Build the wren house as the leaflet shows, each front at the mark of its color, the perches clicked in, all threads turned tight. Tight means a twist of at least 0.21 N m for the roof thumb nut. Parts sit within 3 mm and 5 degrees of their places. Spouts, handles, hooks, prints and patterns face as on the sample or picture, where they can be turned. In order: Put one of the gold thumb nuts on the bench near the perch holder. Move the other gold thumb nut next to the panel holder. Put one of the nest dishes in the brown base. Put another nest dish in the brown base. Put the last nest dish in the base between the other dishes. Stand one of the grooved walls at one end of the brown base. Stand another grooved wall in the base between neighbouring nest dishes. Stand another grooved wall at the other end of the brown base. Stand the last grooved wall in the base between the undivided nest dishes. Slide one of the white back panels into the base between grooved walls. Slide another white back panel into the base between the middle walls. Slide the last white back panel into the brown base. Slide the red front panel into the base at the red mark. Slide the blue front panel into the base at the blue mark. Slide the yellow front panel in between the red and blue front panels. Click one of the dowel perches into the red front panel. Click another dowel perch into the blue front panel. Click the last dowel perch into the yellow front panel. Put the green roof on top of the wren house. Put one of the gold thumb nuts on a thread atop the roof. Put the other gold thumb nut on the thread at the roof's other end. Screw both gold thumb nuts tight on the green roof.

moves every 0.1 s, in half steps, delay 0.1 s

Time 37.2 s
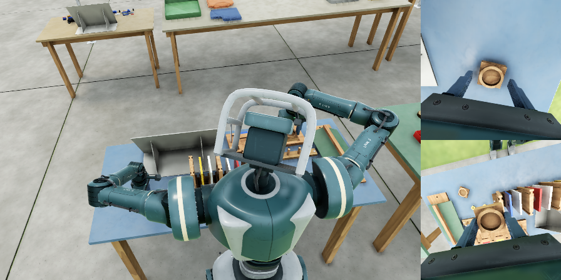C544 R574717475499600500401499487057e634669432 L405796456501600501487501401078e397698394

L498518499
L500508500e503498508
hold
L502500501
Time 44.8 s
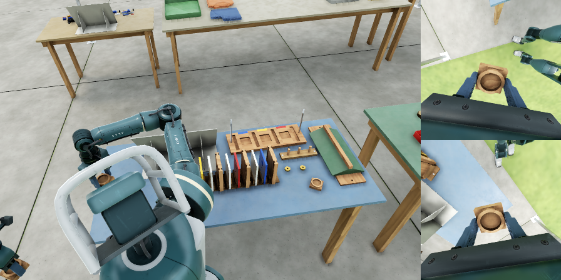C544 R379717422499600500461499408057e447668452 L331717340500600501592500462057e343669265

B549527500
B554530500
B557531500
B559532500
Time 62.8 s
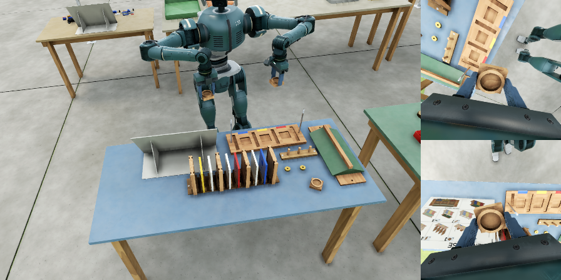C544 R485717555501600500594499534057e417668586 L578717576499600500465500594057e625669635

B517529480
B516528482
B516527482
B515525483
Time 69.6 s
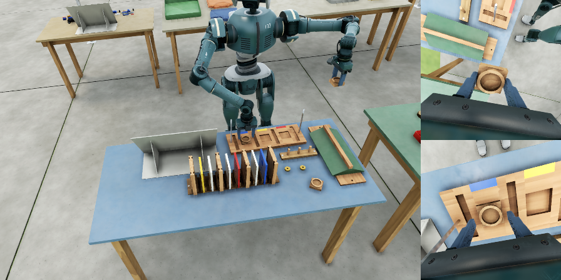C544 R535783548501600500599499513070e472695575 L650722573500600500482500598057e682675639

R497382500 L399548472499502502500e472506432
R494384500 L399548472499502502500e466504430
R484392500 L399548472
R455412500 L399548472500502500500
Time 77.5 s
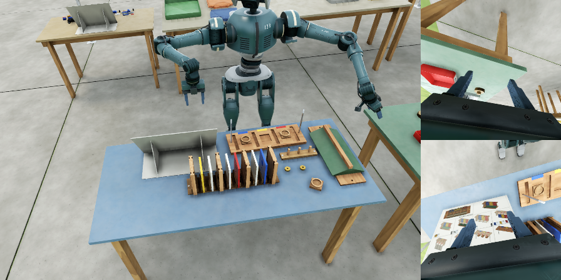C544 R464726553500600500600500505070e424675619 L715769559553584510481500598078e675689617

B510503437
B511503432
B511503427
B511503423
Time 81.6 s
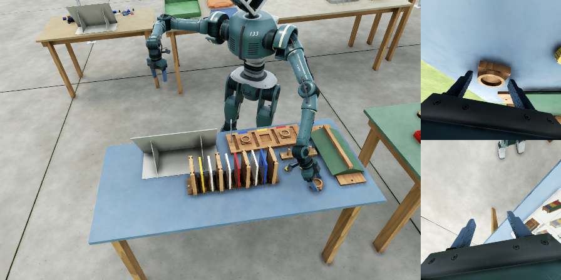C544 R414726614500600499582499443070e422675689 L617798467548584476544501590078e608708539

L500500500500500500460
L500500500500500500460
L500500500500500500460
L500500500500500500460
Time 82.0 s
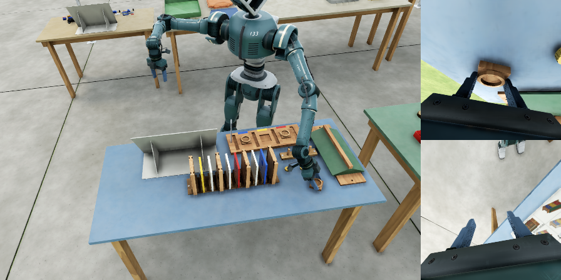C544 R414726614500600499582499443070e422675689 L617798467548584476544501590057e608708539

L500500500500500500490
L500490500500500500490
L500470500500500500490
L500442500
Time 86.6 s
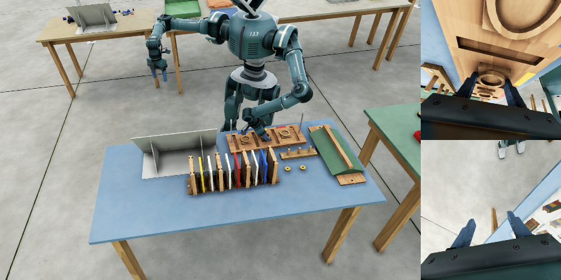C544 R414726614500600499582499443070e422675689 L565794554553584509485499599057e600708538

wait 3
L498502499
L498508499
L498510499
L498508499
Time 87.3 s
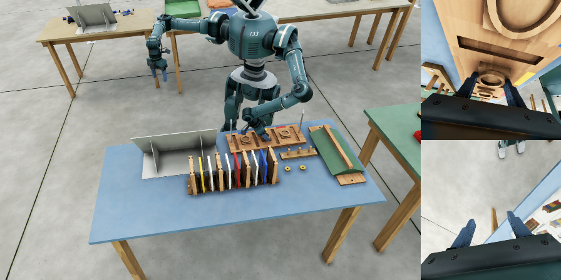C544 R414726615500600499582499443070e422675689 L565795554553584509485500599057e599708538

hold
hold
L498500499500502500513
hold
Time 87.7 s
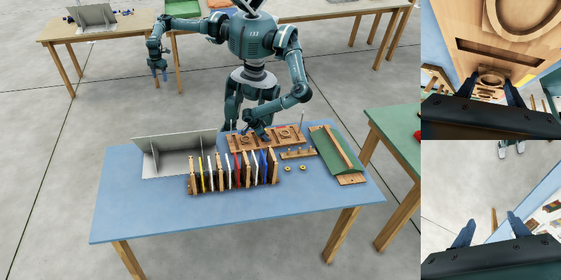C544 R414726615500600499582499443070e422675689 L565795554553584509485499599057e599708538

hold
hold
L502498501
L501482498
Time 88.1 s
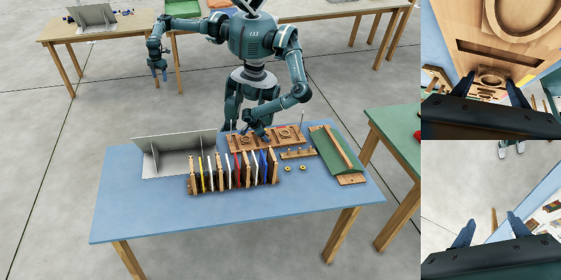C544 R414726614500600499582499443070e422675689 L565795553553584508486500599070e599708538

L501464490499496502464
L498452466492478506500
L496444441486462509500
L494442428487454512500
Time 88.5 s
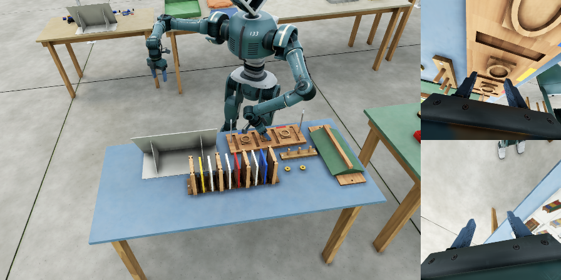C544 R414726614500600499582499443070e422675689 L565785546548587511471504596051e605702537

L495444421484450512500
L495446421484450512500
L493446420484452512500
L493446417484450512500
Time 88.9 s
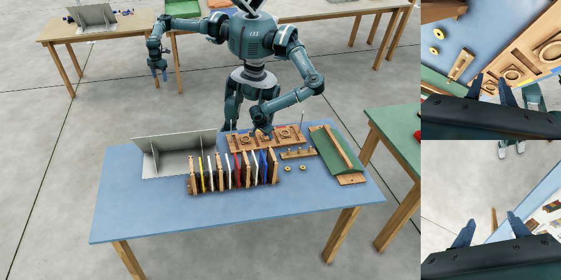C544 R414726614500600499582499443070e422675689 L563773529534593516437510577034e613695537

L493446417484450512500
L495446418484452512500
L495446418481452513500
L493446417481450513500
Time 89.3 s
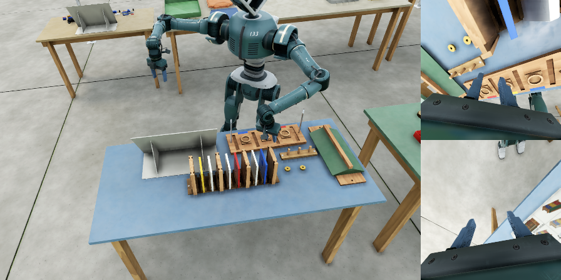C544 R414726614500600499582499443070e422675689 L562760511519597514412510547034e617690537

L493446417484450512500
L495450418484452512500
L494456422484452512500
L494476431484452512500e494484498
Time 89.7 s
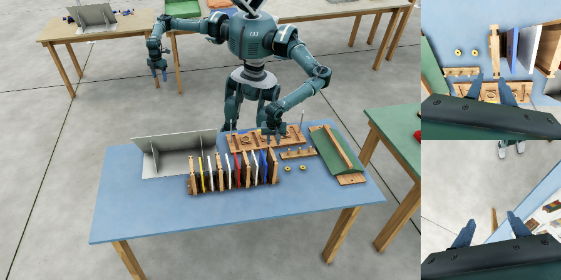C544 R414726614500600499582499443070e422675689 L561749492505600507401504509034e616687536

L495502442485458511500e490498496
L497534455489474506500e486516498
L498562472e477526496
L499578486e479530497
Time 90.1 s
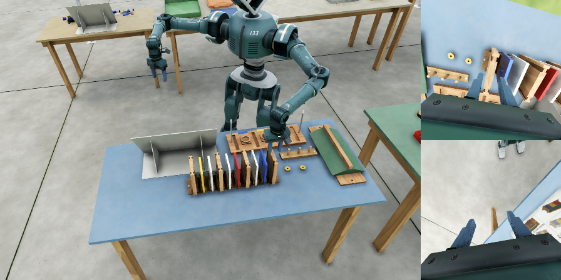C544 R414726614500600499582500443070e422674689 L560756482499600500401499488034e613689536

L500582494
L501568498
L500544500
L502522501
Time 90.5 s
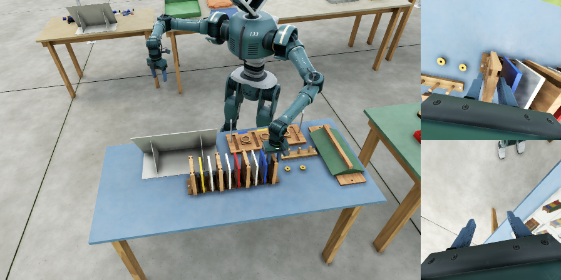C544 R414726614500600499582499443070e422675689 L560770482499600500401499488034e609695536

L500510500
hold
hold
hold
L500500500500500500466
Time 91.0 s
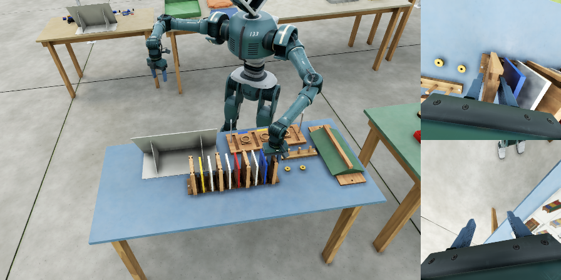C544 R414726614500600499582499443070e422675689 L560771482499600500401499489034e609695536

hold
hold
hold
hold
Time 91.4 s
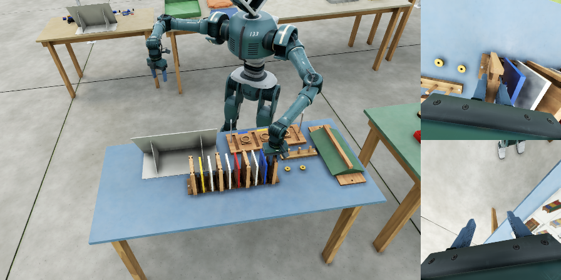C544 R414726614500600499582499443070e422675689 L560771481499600500401499489018e609695536

hold
L500494500
L500484500
L500462500
L500440500
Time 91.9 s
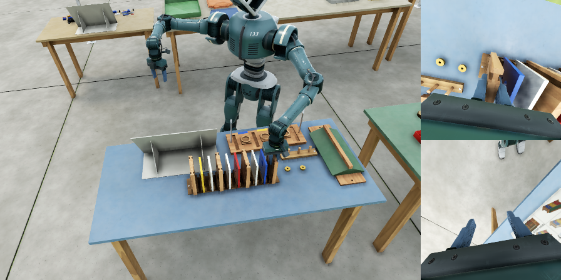C544 R414726614500600499582500443070e422675689 L560767482499600500401499489017e610694536

L500422500
L500414500
L500430500
L500468500
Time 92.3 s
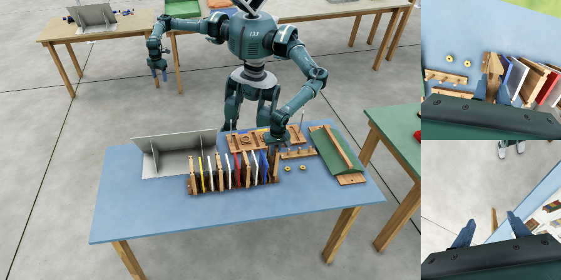C544 R414726614500600499582499443070e422675689 L560751482499600500401499489017e613687536

L500494500
hold
hold
B500500502
B501499509
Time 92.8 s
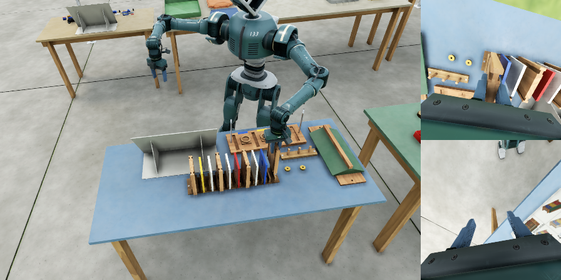C544 R414726614500600499582499443070e422675689 L560750482499600500401499489017e613687536

B501499518
B502498528
B503497536
B503496545
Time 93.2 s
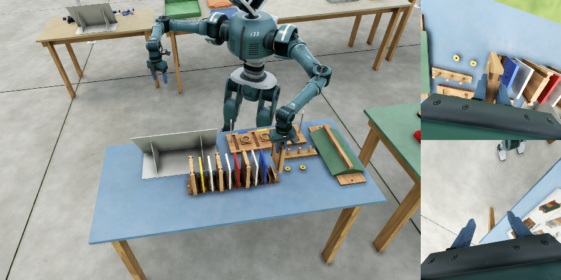C544 R416726605500600499586499449070e418675678 L571750482499600500402499482017e621687541

B504496552
B505496559
B505495565
B505495570
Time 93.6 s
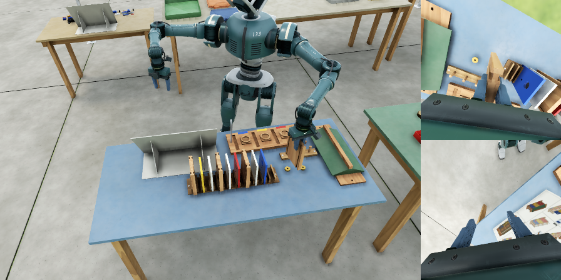C544 R422726586500600499592499462070e414675660 L592750486499600500405499468017e633687550

B506495575
B506494577
B506494579
B506494580
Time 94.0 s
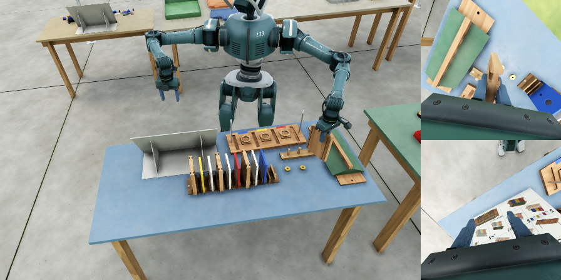C544 R439726553500600500599500486070e414675619 L630750500499600499416499445017e655687576

B506494579
B506495577
B506495575
B505495572
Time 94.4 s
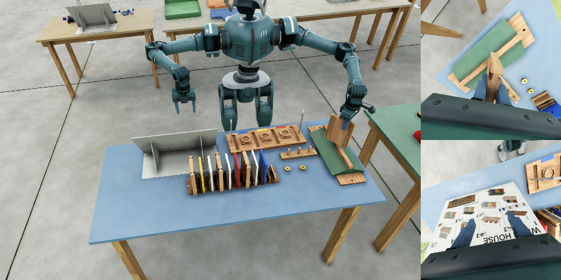C544 R463726528501600500599499510070e422675586 L660750522499600499432499427017e667687601

B505495567
B505495560
B504496553
B503497547
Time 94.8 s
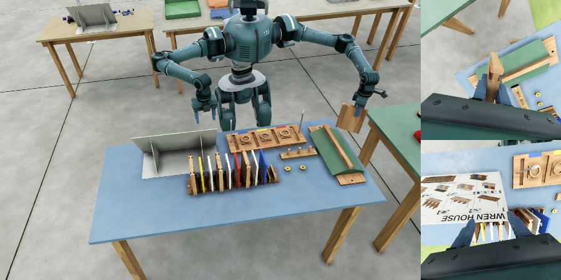C544 R486726512500600500595500530070e434675562 L681750545499600499448499415017e671687623

B503497539
B502497530
B501498521
B501499511
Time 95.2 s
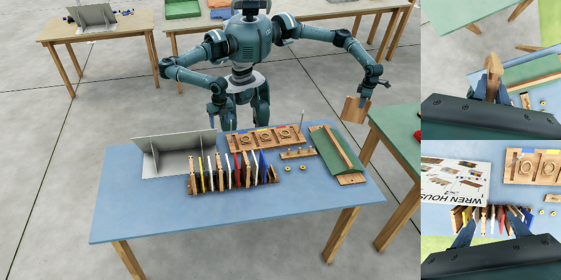C544 R500726506500600500592500540070e441675552 L690750559500600499457499410017e672687632

hold
hold
hold
hold
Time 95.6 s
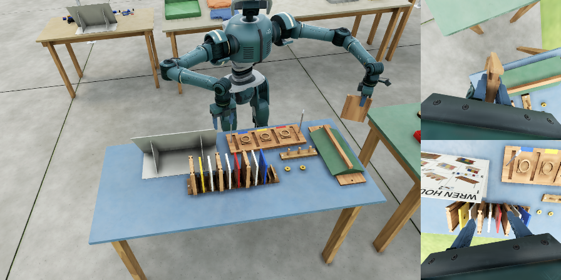C544 R502726505501600500591500541070e442675550 L691750561500600499459499409017e672687635

hold
hold
L483492498500506500500
L462482498500514500500
L433466494500522500500
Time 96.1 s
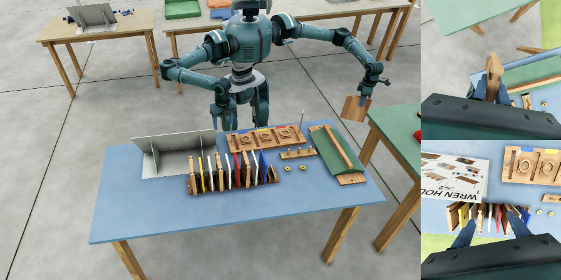C544 R502726505501600500591500541070e442675550 L689749561500600499455499410017e672686635

L410456493500530500500
L399452491500534500500
L395450493502536501500
L393450491502536501500
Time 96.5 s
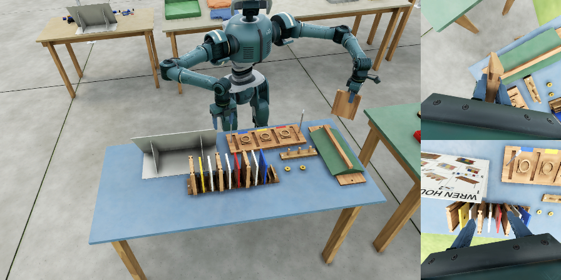C544 R502726505501600500591499541070e442675550 L669740560500600499436499423017e673683635

L394450490500536503500
L394450490500538503500
L395450493502538501500e485476460
L396450491500536500500e480472453
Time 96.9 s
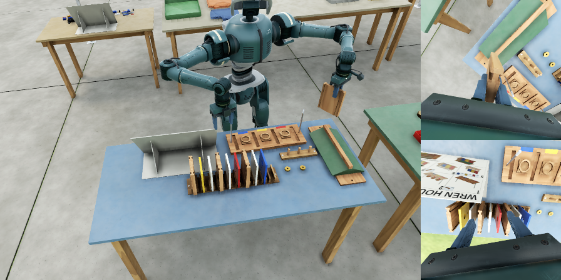C544 R502726505501600500591500541070e442675550 L646729558499600499417499444017e670679628

L394452490500536500500
L397458492500536500500
L403466492499536502500
L417488494502534501500
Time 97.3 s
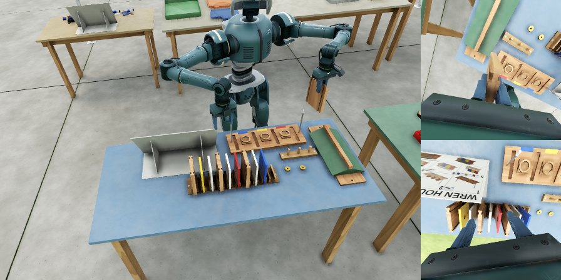C544 R502726505501600500591500541070e442675550 L623719556500600499405500469017e664674617

L436510494502528501500
L453540496499516502500
L467564498
L483586498
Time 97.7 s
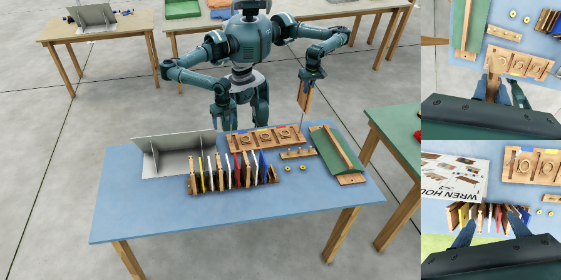C544 R502726505501600500591499541070e442675550 L609724555499600499401499486017e660678611

L494604498
L498614499
L500614500
L499602502e493542499
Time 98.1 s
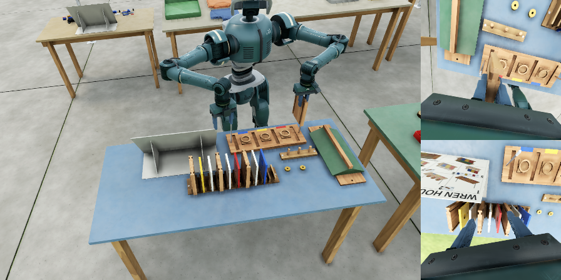C544 R502726505501600500591499541070e442675550 L608747554499600499401499486017e660690610

L499586502
L500558500500500500500
L502538501
L502520501
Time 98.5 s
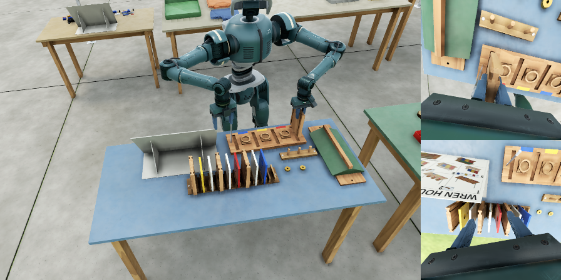C544 R502726505501600500591499541070e442675550 L608764554499600499401499486017e658696610

L500506500
hold
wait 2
L500502500
L500506500
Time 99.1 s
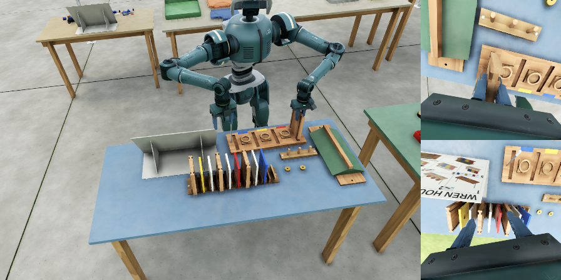C544 R502726505501600500591499541070e442675550 L608766554499600499401499486017e658696610

L500508500
L500508500
L500510500
L500510500
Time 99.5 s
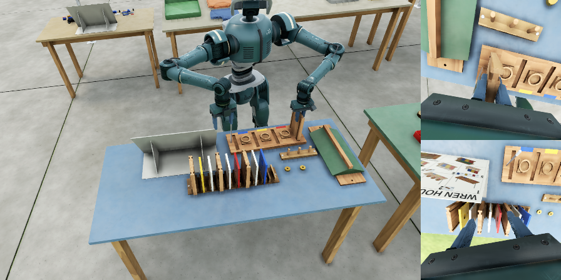C544 R502726505501600500591499541070e442675550 L608767554499600499401499486017e658697610

L500510500
L500510500
hold
L500502500
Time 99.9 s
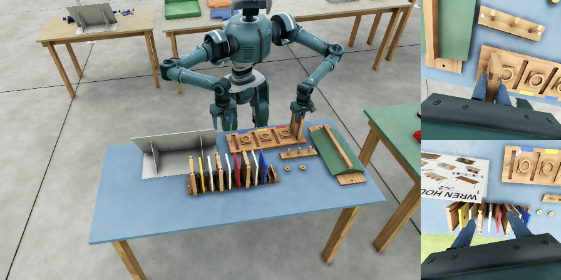C544 R502726505501600500591499541070e442675550 L608770554499600499401499486017e657698610

hold
hold
hold
L500500500501500498512
hold
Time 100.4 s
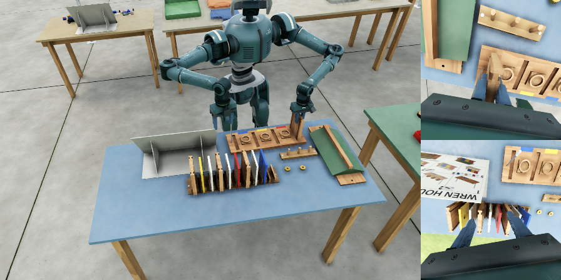C544 R502726505501600500591499541070e442675550 L608770554500600500401500486023e657698610

hold
hold
R507506495500502500464 L500488500
R519518487500508500500 L500470500
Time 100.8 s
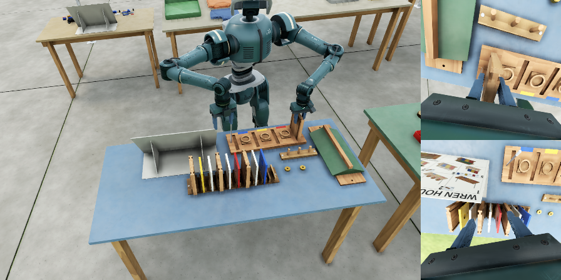C544 R503726504501600500591499541066e443675549 L608769554500600500401500486029e657698610

R539538473500514500500 L503442500
R560558457500522500500 L509412502
R570570450500526500500 L526406512
R570576450500528500500 L556422528
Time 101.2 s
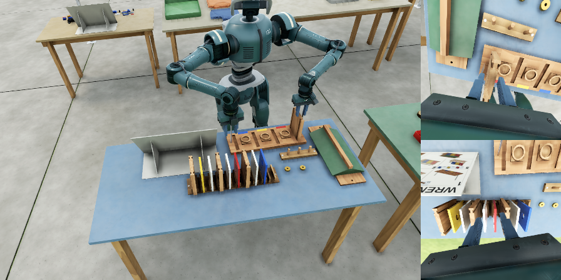C544 R514738496501600500596499527034e455677540 L611753555500600500401500486029e661690612

R565582456498526499500 L579438540
R553590464497522500500 L595450546
R537594474497514500500 L602456550
R520592483498506499500e542534486 L603458553
